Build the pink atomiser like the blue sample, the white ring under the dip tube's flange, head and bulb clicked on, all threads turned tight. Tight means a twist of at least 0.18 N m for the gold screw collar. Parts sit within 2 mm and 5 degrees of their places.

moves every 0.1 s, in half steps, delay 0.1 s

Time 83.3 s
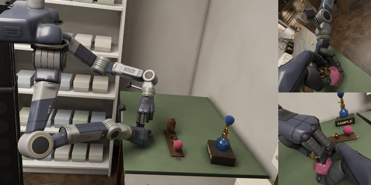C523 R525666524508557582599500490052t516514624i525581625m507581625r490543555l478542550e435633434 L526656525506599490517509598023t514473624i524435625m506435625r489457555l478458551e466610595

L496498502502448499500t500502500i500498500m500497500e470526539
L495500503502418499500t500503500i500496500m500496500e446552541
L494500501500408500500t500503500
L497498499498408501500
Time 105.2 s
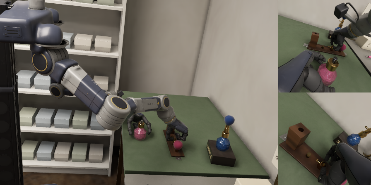C523 R567667515500600500597500524010t517529606i518565608m506543574r490540566l479539560e495602446 L525666526527557423406500467078t515499624i524407626m506407625r490460566l478461560e413646586

Rt500505500i500495500 Lt500494500i500504500m500505500
hold
Ri500495500 Lt500494500m500505500
Ri501494500 Lt500494500i500504500m500505500
Rt500498500i500498499 Lt500495500i500504500m500505500
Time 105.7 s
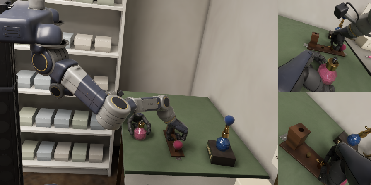C523 R567667515500600500597500524004t517533607i518561608m506543574r490540566l479539560e495602446 L525666526527557423406500467068t515494624i523410626m506412625r490460566l478461560e413646586

Rt501501498i501496497m500500499r500500499l500500499 Lt500495500m500505500
Rt501503498i501496497m500500497r500500497l500500498 Lt500495500i500504500m500505500
Rt501504498i501495498l500500497 Lt500501500i500504500m500505500
Rt500504499m500500497r500500497 Lt500501500i500504500m500505500
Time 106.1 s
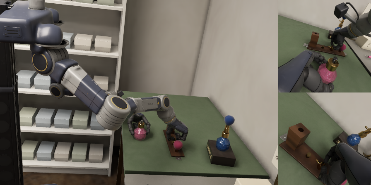C523 R567667515500600500597500524000t518534605i519556606m506543572r490540564l479539558e495602446 L525666526527557423406500467057t515489624i523415626m506418625r490460566l478461560e413646586

Rt499499502i499502502m500500503r500500503l500500502 Li500504500m500500499
Rt500501500i500500501m500500502r500500502l500500502 Li500505500m500499500
Rt500504498i500497498m500500499r500501499l500501499
Rt501506497i501494497r500500497l501501497 Lt500496500i500501500m500502500r500500499l501500499
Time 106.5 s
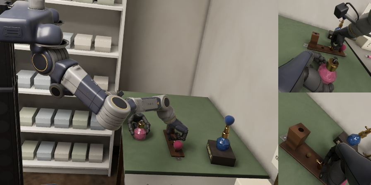C523 R567667515500600500597500524000t518535606i519556607m506543573r490540565l478539559e495602446 L525666526527557423406500467057t515491624i523419626m506419625r490460566l478461560e413646587

Ri501495497m500500497r500500497 Lt500490499i500503499m500505499r500500498l501500498
R496488502t501506498i501494498m500500497r500500497l501501498 Lt501484499i500506499m500508499r500500497l501500497
R496470502m500500497l500501498 L498500501m500507499r500500497
R482450504t500506498m500500497r500500497l500500498 L499502503t501484499i499508500m500508499r500500497l501500497
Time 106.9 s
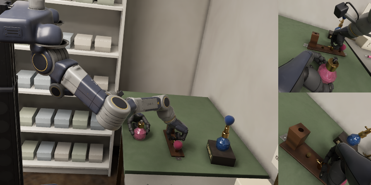C523 R567666515500600500597500524000t518537605i519555607m507543569r490540561l479540556e495601446 L525666526527557423406500467054t515489624i524419625m506420625r490460565l479461558e413646586

R454434511499502498500t500507497i501493496m500500497r500501497l500500498 Lr500500497
R432430515501506497500m500500497l500501498e495480476 L498502501r500500497l500500498
R416434520501506497500e494484478 Li499508499r500500497l500500498
R410440520501506497500t501507497m500501498r500501498l500501498e498484486
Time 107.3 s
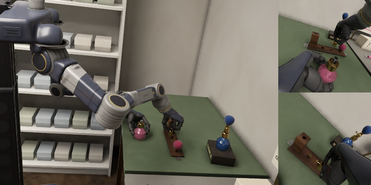C523 R559653517501600501597499522000t517537605i519554607m507543566r490541558l478541553e494598441 L525666526527557422406500467053t516489624i524420626m507421625r490460561l479461555e413646587

R406446522501506497500 Lr500499497l500499498
R402454522499506498500
R402462522499506498500m500501499r500501499
R419480521499504498500e509502515 Lt499484498r499499498l500499498
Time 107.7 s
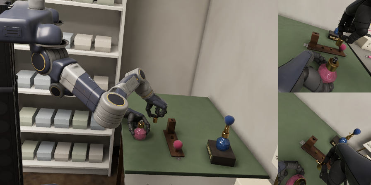C523 R536641522505600501598495517000t517537605i519554607m507544564r490542556l478542551e494596440 L525666526527557422406500467053t516489624i524420626m507421625r490459558l479460553e414646587

R445504515500502500500e506504513
R470514507
R488508503 Lr500498499l500499499
hold
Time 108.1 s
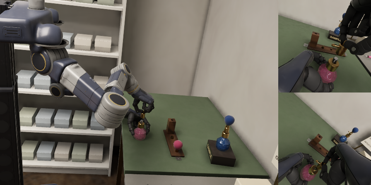C523 R526641525505600501599495516000t517537605i519554607m507545563r490542556l478542551e494597441 L525666526527557422406500467053t516489624i524420626m507421625r490459556l478459551e414646587

R498500501
hold
hold
R497506499502502499500
R497514499505502496500
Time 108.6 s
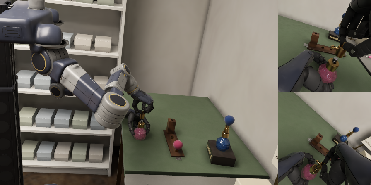C523 R526642525505600502599495515000t517537605i519554607m507545563r490542556l478542551e494598441 L525666527527557422406500467053t516489624i524420626m507421625r490457556l478458551e414646587

R497516499
R498516501
R500514500
R498510501
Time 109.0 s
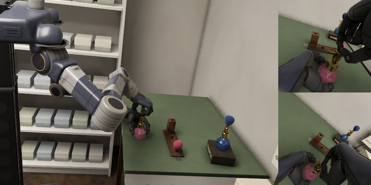C523 R526645525507600503599493515000t517537605i519554607m507545563r490542556l478542551e492600440 L525666527527557423406500467053t515489624i524420625m507421625r490457556l478458551e414646587

R496508502
hold
R498504501
hold
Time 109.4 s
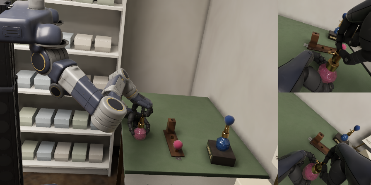C523 R526646525507600503599493515000t517537605i519554607m507545563r490542556l478542551e492601440 L525666527527557422406500467053t515489624i524420625m507421625r490457556l478458551e414646587

hold
R497508499
R497514499
R496516502
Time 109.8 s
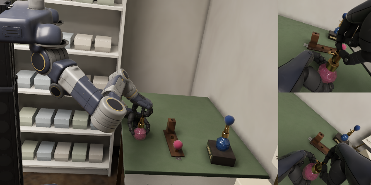C523 R526646525507600504599492515000t517537605i519555607m507545563r490542556l478542551e492601440 L525666527527557423406500467053t515489624i524420625m507421625r490457556l478458551e414645587

R498518501
R497520499
R497520499
R497518499
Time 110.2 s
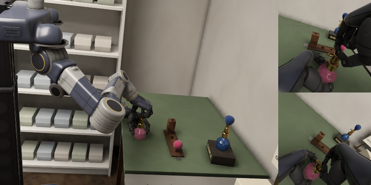C523 R526648525507600504599492515000t517537604i519555606m507545563r490542556l478542551e491602440 L525666527527557423406500467053t515488624i524420625m507420625r490457556l478458551e414645587

hold
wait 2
R497512499
R497504499
R497500499
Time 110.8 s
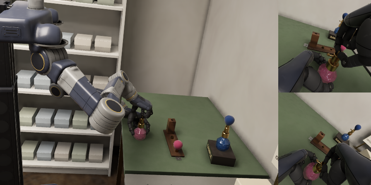C523 R526648525507600504599492515000t517537604i519555606m507545563r490542556l478542551e491602440 L525666527527557423406500467053t516488624i524420625m507420625r490457556l478458551e414646587

R497498499e504492498
R497496499
R498494501
R498494501
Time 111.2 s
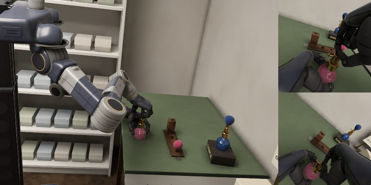C523 R526647525507600503599493515000t517537605i519555607m507545563r490542556l478542551e492601440 L525666527527557422406500467053t515489624i524420625m507421625r490457556l478458551e414646587

hold
hold
R498496501500498500500t501504498i501496498
R498494501t500500499i500499500
R497478499t500498500i500502500
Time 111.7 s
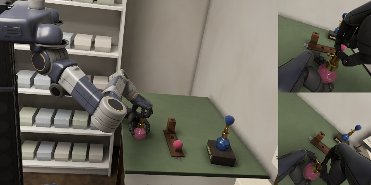C523 R526647525506600503599493516000t518537606i519555608m507545563r490542556l478542551e492601440 L525666527527557423406500467053t515489624i524420625m507421625r490457556l478458551e414645587

R497464499t500497500i500503500
R496462502t500495501i499507500m500500501r500500501l500500501
R498466501t500495501i499507500m500499505r500500503l501498503
R498478501i499506500m500499506r500499503l501497504
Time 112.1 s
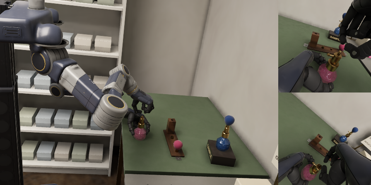C523 R526640525507600503599493516004t517533606i518559608m507545563r490542556l478542551e493599440 L525666527527557423406500467053t515489624i524420625m507421625r490457556l478458551e414645587

Rt500498500m500500506r500498507l501497504
Rm500500506r500499504l500499505
Rm500499505
Rr500500502
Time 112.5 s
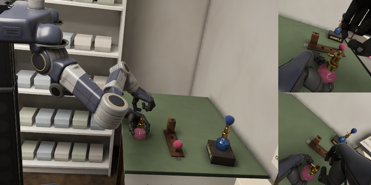C523 R526638525506600503599493516008t517531606i518564608m507544571r490541562l479539557e494598440 L525666527527557423406500467053t515489624i524420625m507421625r490457556l478458551e414645587

Rr500499503l501500502
Rt500499501i500501502m499500501
Rt501492509i499509511m499501511
Rt501481517i501524517m498514535
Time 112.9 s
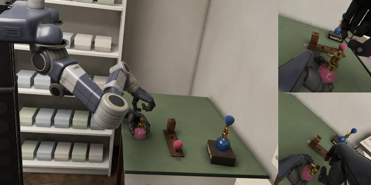C523 R526638525506600503599493516009t517530607i518565609m506543574r490540565l479539559e494598440 L525666527527557423406500467053t515489624i524420625m507421625r490457556l478458551e414645587

Rt499467517i504535514m498537548
Rt498468509i506531505m500558539r500500501
Rt498475500i505515500m502546518
Rt498488498i503507499m502528503
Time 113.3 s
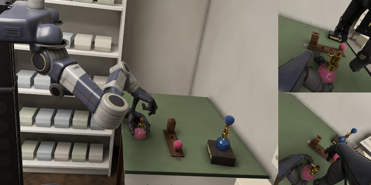C523 R526638525506600503599493516090t516494624i522603625m505594626r491540566l479539560e494598440 L525666527527557423406500467053t515489624i524420625m507421625r490457556l478458551e414645587

Rm501512500
Rm500507500
R500498500t500506501i500496501m500497500 Lt498483498i500508499m499508498
R514490493500502500500t500512501i500485501m500489500e501490493 Lt499473495i499513498m499513496r500500501l501500501
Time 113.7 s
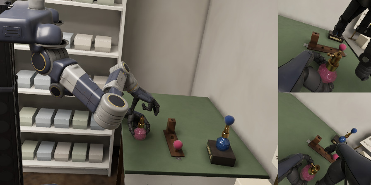C523 R526638525506600503599493516096t515489623i523605624m506605625r491540566l479539560e494598440 L525666527527557423406500467053t515489624i524420625m507421625r490457556l478458551e414645587

R535480481500504500500t500514501i500485501m500488500e499480485 Lt500467493i499516498m499516496
R560484467501504497500t500513500i500488500m500488500e491484476 Lt500466493i499517498m500517496
R579494456502506495500t500512500i500490500m500488500e484492470 Lr500500499
R590508451503508492500t500506500i500495500m500490500e483496473 Li498517497l500500499
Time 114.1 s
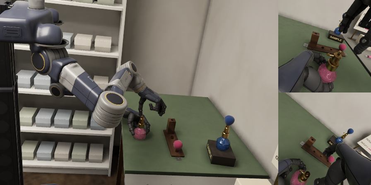C523 R536636519508600503599492513071t515504624i523589625m506591625r491540566l479539560e493595437 L525666527527557422406500467052t515488624i525421626m507421625r490457557l479458552e414645587

R592518450501508493500t500505500i500496500m500495500
R590528451498508501500t500504500m500499500
R589538454497508508500t500511499i500496500m500497499r500501498l500501498
R579554461497506512500t500501500i500499500m500498500r499500500l500501500
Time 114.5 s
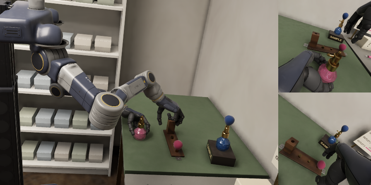C523 R559642507507600502600493506056t515513624i523584625m506584625r491540566l479539559e491595434 L525666527527557422406500467052t515488624i524421626m507421625r490457556l478458551e414646587

R564568467495504513500t500498500m500499500e515510528
R538570482497504508500r500500501l500500501e512514525
R513564494499502503500
R498548501
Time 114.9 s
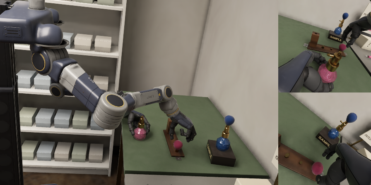C523 R569657502500600500600500504056t515511624i523583625m506582625r490540566l479540560e493598439 L525666527527557422406500467052t515488624i524421626m507422625r490457556l478458551e414646587

R496528502
R496514502 Lt501466492
hold
hold
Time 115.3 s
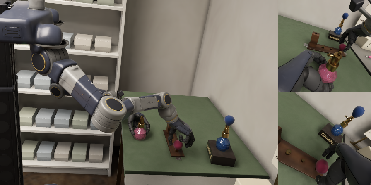C523 R568661502500600500600500504057t515511624i523583625m506582625r490540566l479539560e492600439 L525666527527557422406500467052t515488624i524421626m507421625r490457556l478458551e414646587

hold
Rt500505500i500495500m500495500
hold
Rt500505500m500495500
Rt500504500i500495500m500495500
Rt500504500i500495500m500495500
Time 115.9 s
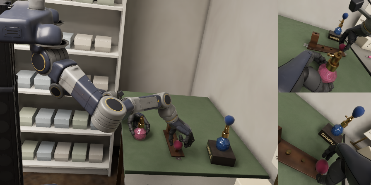C523 R568661502500600500600500504047t515516624i523578626m506577625r490540566l479539560e492600439 L525666527527557422406500467052t515488624i524421626m507421625r490457556l478458551e414646587

Rt500504500i500495500m500495500
Rt500504500i500495500m500495500
Rt500504500i500495500m500495500
Rt499500500i500495500m500495500
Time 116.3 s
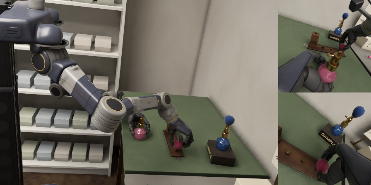C523 R568661502500600500600500504037t515519624i523572626m506571625r490540566l479539560e492600439 L525666527527557422406500467052t515488624i524421626m507421625r490457556l478458551e414646587

Rt500504499i500498499m500498499
Rt502522495i499491498m500491497r500500498l500500498
Rt504538487i498484495m500485493r500500497
R498492501t505543483i498479494m499481492l501500497
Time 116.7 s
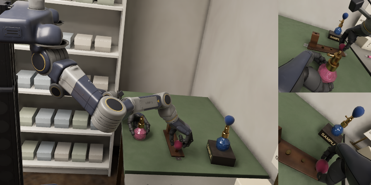C523 R568661502500600500600500504035t515520624i523570625m506570625r490540566l479539559e492600439 L525666527527557422406500467052t515488624i524421626m507421625r490457556l478458551e414646587

R496474502i498478493r500500497
R490454507499498498500i498477492m499479491r500500497l501501498
R468438517501494493500i497476492l500500498e498476481
R447430527503490488500r500500497l500500498e489480472
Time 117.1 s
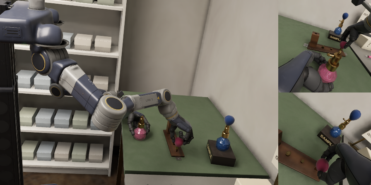C523 R567654503502600500600498505032t515523624i524571625m505569625r491540561l479540556e492597437 L525666527527557422406500467052t515488624i524421626m507421625r490457556l478458551e414646587

R432432534503486483500e482490471
R423436538504484485500r500500497l500501498e484492476
R420440542502482490500e493488486 Lt502466492
R421444544500482500500e505482497
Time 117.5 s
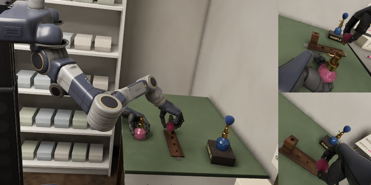C523 R554641510512599503598488514032t515523624i523571625m505569625r491540559l479540554e489595432 L525666526527557422406500467052t515488624i524421626m507421625r490457556l478458551e414645587

R420448546496482511500r499501498l500501498e520468510
R421454548494484516500e531464523
R421464548492486517500e533470529
R429480542493488514500r500502499e528482531
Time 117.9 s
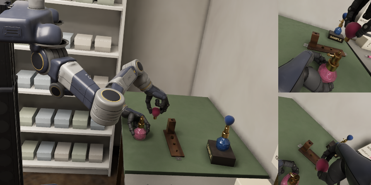C523 R537630519507600503596492527032t515523624i523571625m505569625r490541557l478541552e492589433 L525666526527557423406500467052t516488624i524421626m507421625r490457556l478458551e414645587

R451500528497492508500e515496522
R474512515500496504500
R489510505499498503500
R496504502
